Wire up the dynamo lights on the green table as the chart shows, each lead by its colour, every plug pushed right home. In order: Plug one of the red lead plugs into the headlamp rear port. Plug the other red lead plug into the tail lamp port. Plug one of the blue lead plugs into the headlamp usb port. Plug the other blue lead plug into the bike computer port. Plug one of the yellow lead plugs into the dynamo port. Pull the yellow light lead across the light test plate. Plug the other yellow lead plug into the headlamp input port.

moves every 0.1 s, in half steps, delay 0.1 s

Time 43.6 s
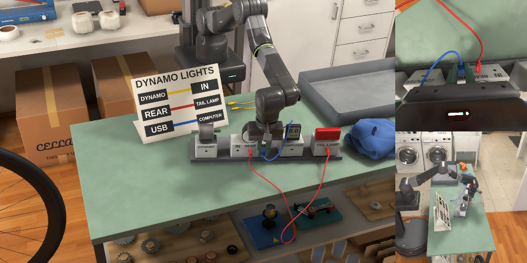C536 R552750562500599511400500499017e542651638

hold
R502482501498498499500
R500454500500496497500
R500422497498494496500
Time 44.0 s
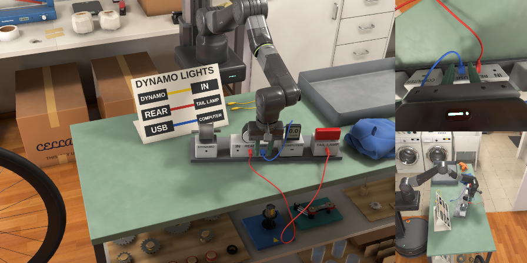C536 R552749561501599511400501499031e542650638

R498398496498492493500
R499388502499488492500
R498398512499486492500
R497426536499484489500
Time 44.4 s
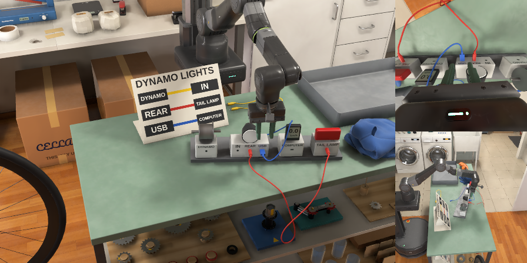C536 R552729561505599510400505492031e539641643

R493460566499482486500
R490490592500478484492
R489510609501474483500
R487522618502474481500
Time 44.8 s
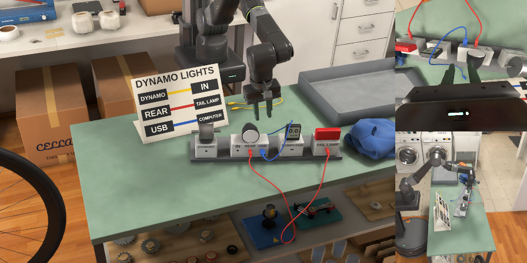C536 R550719574513599510404515478031e534626654

R484524621502474481500
R485526620502472481500
R486532612505472481500
R491544593507474482491
